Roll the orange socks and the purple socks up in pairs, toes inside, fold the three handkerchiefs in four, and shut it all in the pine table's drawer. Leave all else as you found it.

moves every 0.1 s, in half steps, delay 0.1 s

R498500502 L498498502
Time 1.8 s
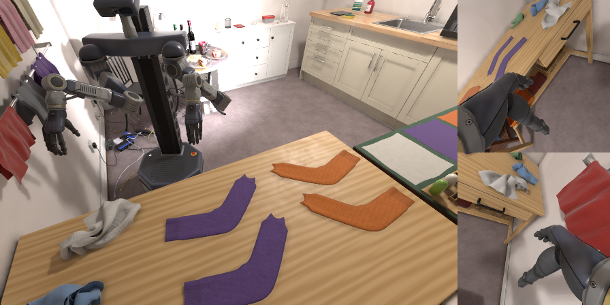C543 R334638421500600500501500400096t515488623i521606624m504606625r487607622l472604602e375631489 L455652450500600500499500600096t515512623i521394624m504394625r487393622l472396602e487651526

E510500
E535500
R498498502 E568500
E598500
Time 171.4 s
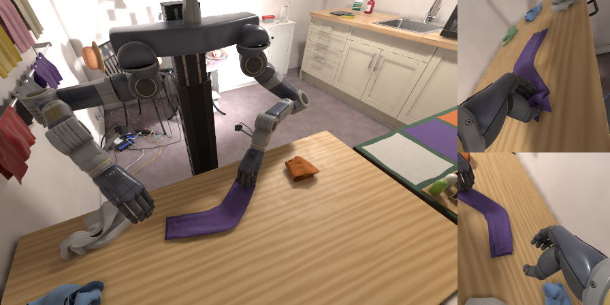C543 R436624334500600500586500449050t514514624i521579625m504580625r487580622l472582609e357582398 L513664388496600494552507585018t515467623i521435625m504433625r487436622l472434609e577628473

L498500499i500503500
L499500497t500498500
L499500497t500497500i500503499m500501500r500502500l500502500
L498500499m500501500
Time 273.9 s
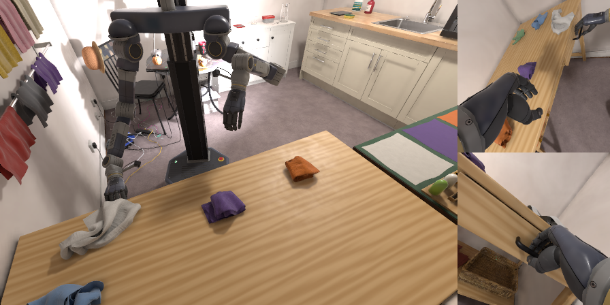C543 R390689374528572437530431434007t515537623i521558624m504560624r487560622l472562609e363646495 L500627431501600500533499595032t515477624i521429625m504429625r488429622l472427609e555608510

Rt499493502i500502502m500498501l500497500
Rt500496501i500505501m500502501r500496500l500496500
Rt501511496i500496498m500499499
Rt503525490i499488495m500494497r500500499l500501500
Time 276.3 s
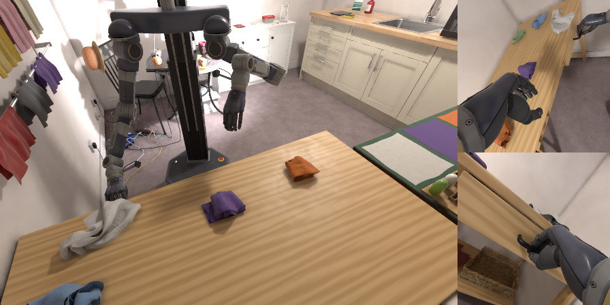C543 R390690375529572437530431434000t515545622i523552624m505550623r487552622l472561609e363646496 L500627431501600501533499595032t515477624i521429625m504429625r488429622l472427609e555608510

R493494520r501494497
R491494522i496484492
R491494524l502496499
R489494525
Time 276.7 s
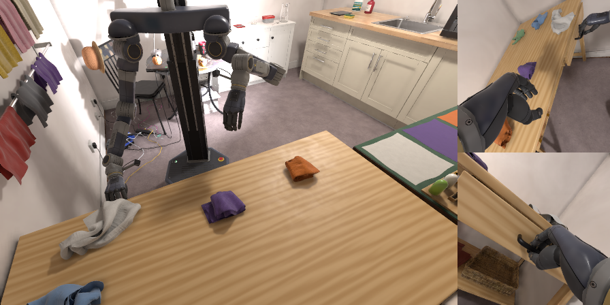C543 R388691378529572437531431434000t515545622i522552624m504550623r487551622l472561609e362646498 L500627431501600501533499595032t515477624i521429625m504429625r488429622l472427609e555608510

R487494525t505527485
R486494527
R486494527l503497499
R486494529
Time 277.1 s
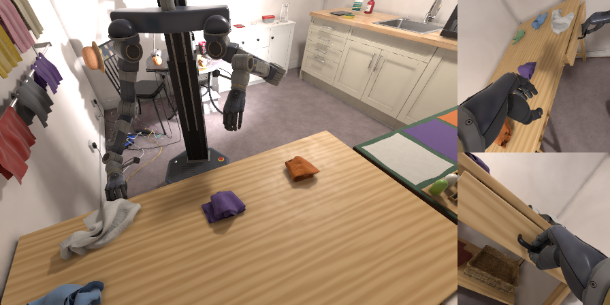C543 R387691382529572437531431434000t514546622i522552624m504550623r487551622l472561609e363647503 L500627431501600501533499594032t515477624i521429625m504429625r488429622l472427609e555608510

R484494531
R484494531i498483492l502498499
R484494533t506527485
R484494533
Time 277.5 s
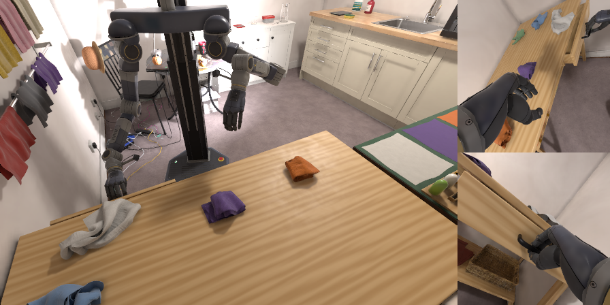C543 R384691387529572437531431434000t514546621i521553624m504550623r487552622l473562609e364648508 L500627431501600501533499594032t515477624i521429625m504429625r488429622l472427609e555608510

R482494535l501499499
R482494537i498482491e516504531
R482494539l501499500e520504531
R482494539l501499500e526506529
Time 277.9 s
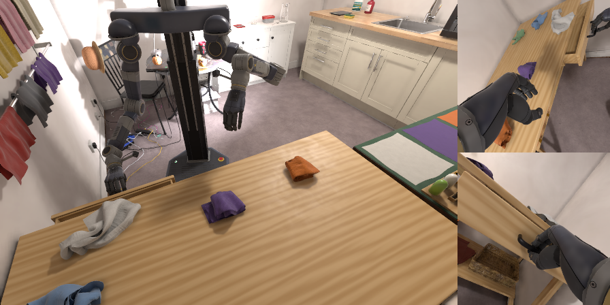C543 R382691394529572437531431434000t515546622i522553624m504550623r487552622l473562609e367650514 L500627431501600501533499594032t515477624i521429625m504429625r488429622l472427609e555608510

R480494539
R480494541i498481491
R480494543
R478494545t507527485
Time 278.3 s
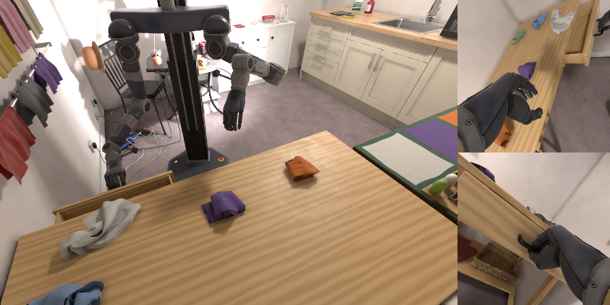C543 R378691401529572437530431434000t514546622i521553624m504550623r487552622l473562609e373651519 L500627431501600501533499594032t515477624i521429625m504429625r488429622l472427609e555608510

R478494545i499482491r502493497
R477494547
R477494549i499481491
R482494541i498480490m501495498
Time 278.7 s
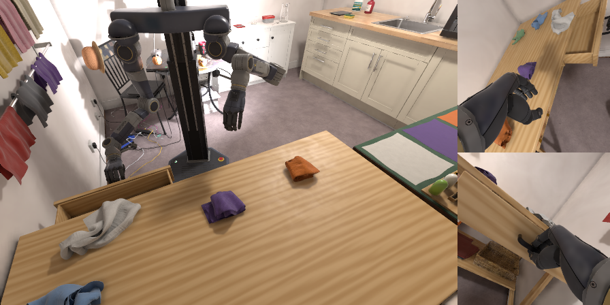C543 R375691409529572437530431434000t515546622i521553624m504550623r488552622l474563609e384651521 L500627431501600501533499594032t515477624i521429625m504429625r488429622l472427609e555608510

R489494523
Rr500494497
Ri498479489
hold
R493494512r501493497
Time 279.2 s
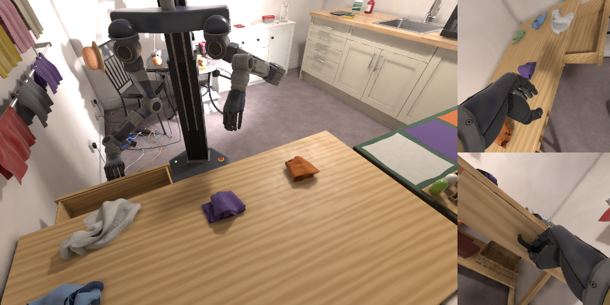C543 R373691413529572437530431434000t515546622i521553624m505550623r488552622l474563609e389651521 L500627431501600501533499594032t515477624i521429625m504429625r488429622l472427609e555608510

R489494521t507527485i499481490
R484492529
R484492531e518498503
R484494531i498480490
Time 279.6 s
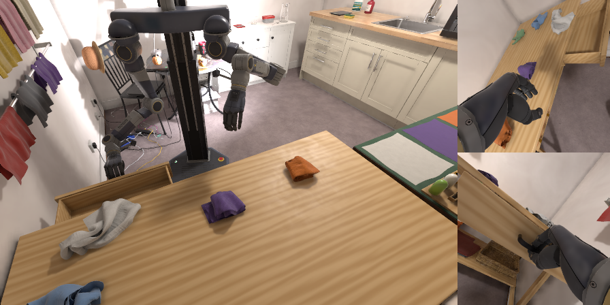C543 R372691415529572437530431434000t515546622i521553624m505550623r487552622l473562609e391651520 L500627431501600501533499595032t515477624i521429625m504429625r488429622l472427609e555608510

R486494531t507527485l501499500
R486494531
R486494531r501492496
R486494531
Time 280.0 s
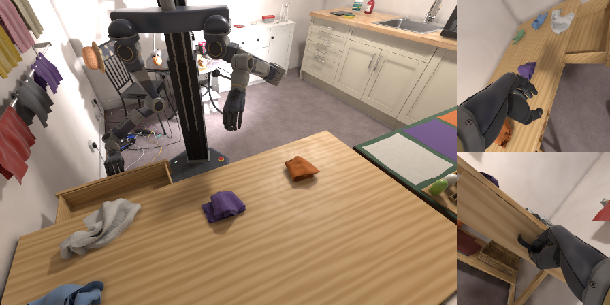C543 R370691420529572437530431434000t515546622i521553624m505550623r487552622l474563609e394650521 L500627431501600501533499594032t515477624i521429625m504429625r488429622l472427609e555608510

R486494531
R489494525r502492496
R491494518t508527485
hold
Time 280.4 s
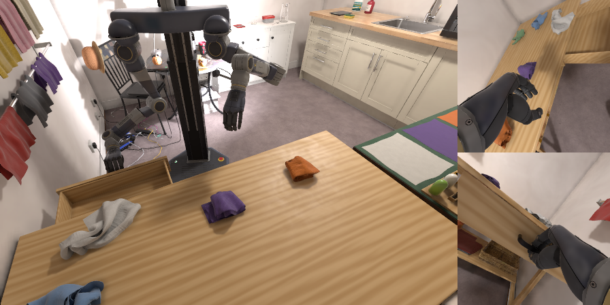C543 R368691425529572437530431434000t515546622i521553624m505550623r487552622l473563609e396650520 L500627431501600501533499594032t515477624i521429625m504429625r488429622l472427609e555608510

Rr501493497
hold
R495494512
R491494522
R486494527
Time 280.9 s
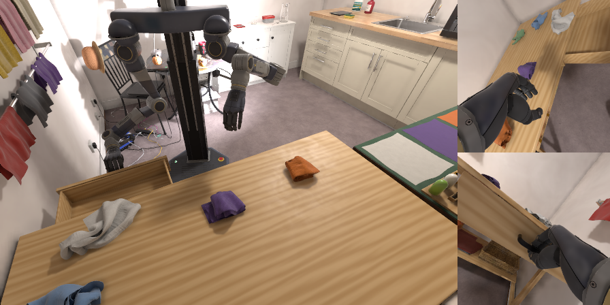C543 R367691425529572437530431434000t515546622i521553624m505550623r488552622l474563609e396650520 L500627431501600501533499594032t515477624i521429625m504429625r488429622l472427609e555608510

R486494529i498479489r501492496
R486494529
R486494529
R489494525i499480490
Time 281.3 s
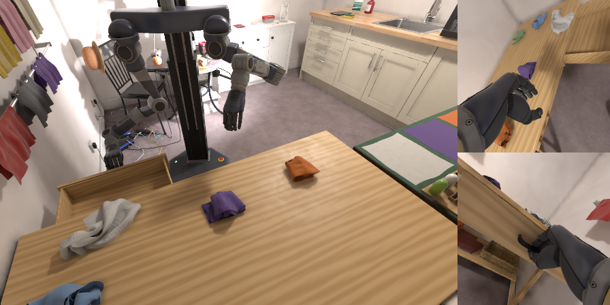C543 R365691430529572437530431434000t515546622i521553624m505550623r488552622l474563609e398650520 L500627431501600501533499594032t515477624i521429625m504429625r488429622l472427609e555608510

hold
hold
Rt505528484i500481491r501493497
hold
R493494514
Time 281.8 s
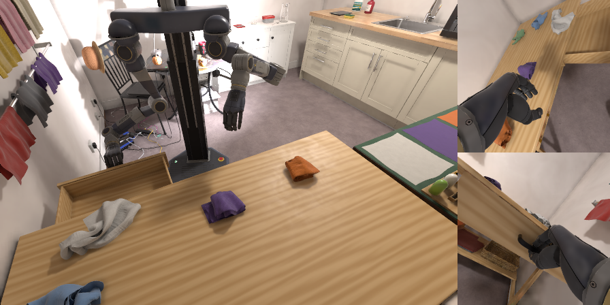C543 R364691432529572437531431434000t515546622i520553624m505550623r487552622l474563609e398650520 L500627431501600501533499594032t515477624i521429625m504429625r488429622l472427609e555608510

R489492521
R486492527t505527485i499480490r502492496
R486494529
R486494529
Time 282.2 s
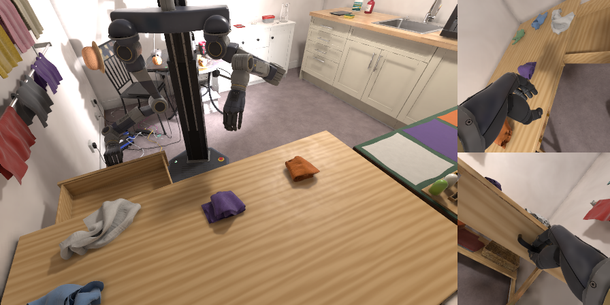C543 R363691435529572437530431434000t515546622i521553625m505550623r488552622l474563609e399649519 L500627431501600501533499594032t515477624i521429625m504429625r488429622l472427609e555608510

R486494529t506527485i499479490r500494497e502498504
R489492525l500499500
Ri499480490
Rt506528484i500481490r501493496
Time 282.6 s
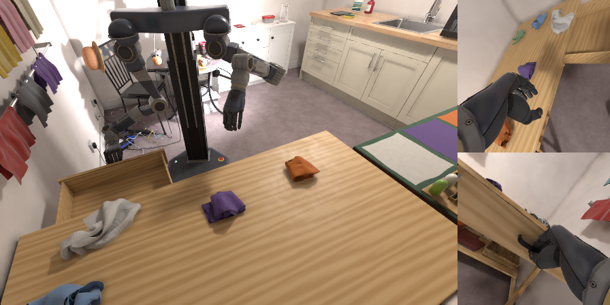C543 R361691439529572437530431434000t515546622i519553625m505550623r488552622l474563609e399649520 L500627431501600501533499594032t515477624i521429625m504429625r488429622l472427609e555608510

Rt507528484r502492496
R495494510i499480490
Rt503515494i499490496m500497499r500496499
R498492506t499500500i499500500m500500501r499500500l499500500
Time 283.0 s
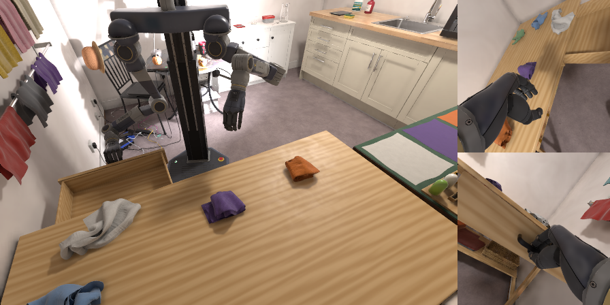C543 R361691439529572437530431434000t515546622i522553624m505550623r489552622l474563609e399649520 L500627431501600501533499594032t515477624i521429625m504429625r488429622l472427609e555608510

Rt499498500i499501500m500502500r499501500l500502500
R500494504t500498500i499503500m500503500r500503500l500503500
Rt500501499i499500499m500501499r500500499l500501500
Rt500501499i500501499m500501499r500500499l500501500
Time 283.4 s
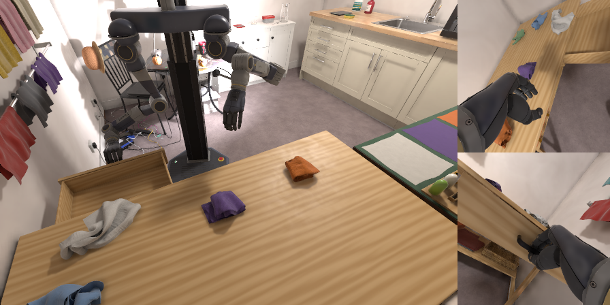C543 R361690439529572437530431434000t515542623i521556625m505553624r487555623l473565609e399649520 L500626431501600500533499594032t515477624i521429625m504429625r488429622l472427609e555608510

Rt500491500i500508500m500509500r500510499l500505500
Rt500486501i500511501m500512501r500511499l500504500
Rt500486501i500507501m499512501
R500500500t500493501m499505501l500499500
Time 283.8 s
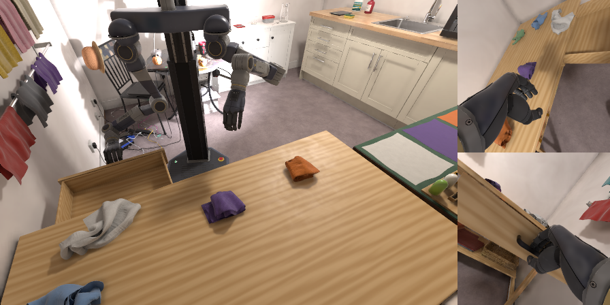C543 R361690439528572437530431434016t515532623i521564625m505562624r487564621l473569609e399649520 L500627431501600500533499594032t515477624i521429625m504429625r488429622l472427609e555608510

Rt500495501i500503500m499504501r500504500l500502500
hold
hold
Rm500501500
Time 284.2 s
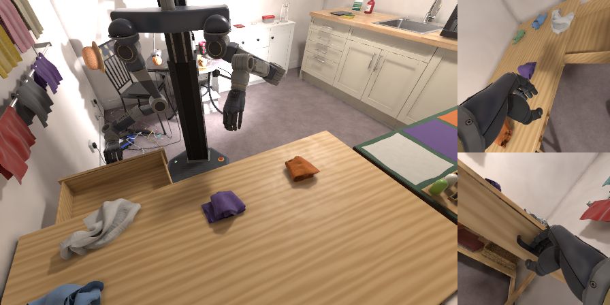C543 R361690439529572437530431434027t515526624i521568625m504568625r487569621l473570609e399649520 L500627431501600500533499594032t515477624i521429625m504429625r488429622l472427609e555608510

R498498504m500501500
R496496508
R493490514t500499500i500501500m500501500l500501500
R491484520
R489480523m500501500r500501500
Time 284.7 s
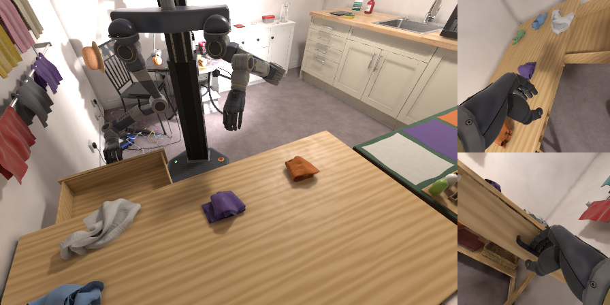C543 R361689440529572437530431434028t515525624i521568625m504569625r487569621l473571609e399649519 L500627431501600500533499594032t515477624i521429625m504429625r488429622l472427609e555608510

R489478525
R489476521t501499500i500501500m500501500l500501500
R491474518
R495470514504498502500t500497500i500503500m500502500r500502500l500503500e504500508
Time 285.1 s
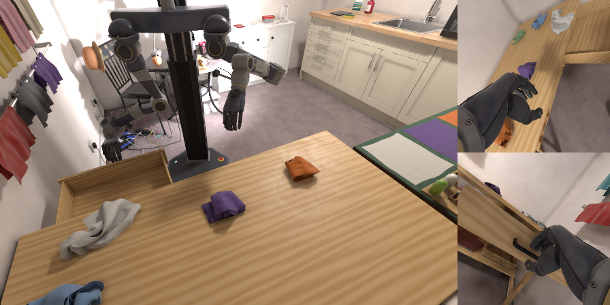C543 R358684445528572437530431434030t515524624i521569625m504570625r487570621l473572609e401649519 L500627431501600500533499594032t515477624i521429625m504429625r488429622l472427609e555608510

R497464510510496505500t500498500
R502458506514494507500t500497500i500503500m500503500r500504500l500504500
R504450504516494509500l500502500
R508446504516492509500t500496500i500503500m500504500r500504500l500503500
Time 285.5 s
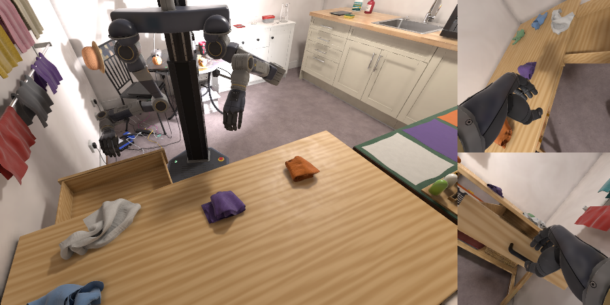C543 R358677447527577442534436431035t515522624i521572625m504572625r487572622l473575609e401649520 L500627431501600500533499594032t515477624i521429625m504429625r488429622l472427609e555608510

R510442507516492509500
R512440509516492507500t500496500i500504500m500504500r500503500l500504500
R512438509516492507500
R514440507516492509500t500496500i500504500m500504500r500503500l500504500
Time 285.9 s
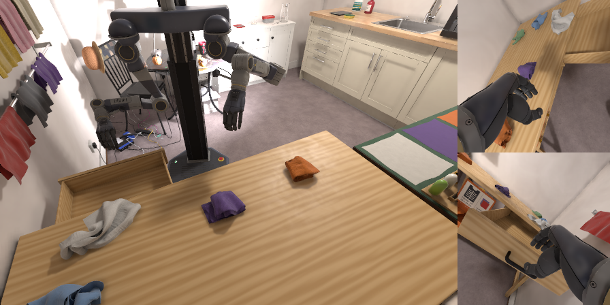C543 R360664449525585454542448426042t515518624i521575625m504576625r487576622l473578609e400649521 L500627431501600500533499594032t515477624i521429625m504429625r488429622l472427609e555608510

R516444507516492509500
R516448505514490509500t500496500i500503500m500503500r500504500l500503500
R518450501513486511500
R522452497513482513500t500497500i500503500m500503500r500504500l500503500
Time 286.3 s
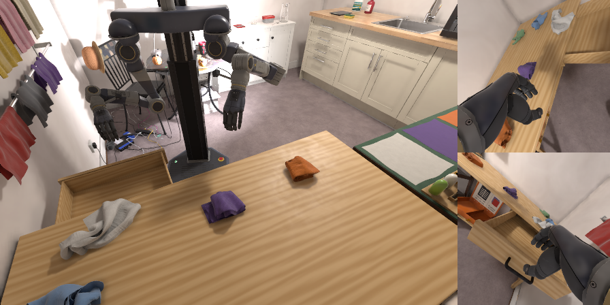C543 R363652450521592466550460423050t515514624i521579625m504580625r487580622l472582609e393650521 L500627431501600500533499594032t515477624i521429625m504429625r488429622l472427609e555608510

R528454494511482513500
R535456488511482511500t500497500i500504500m500503500r500503500l500503500
R541456484513482511500
R545456480513482513500t500496500i500504500m500503500r500503500l500502500
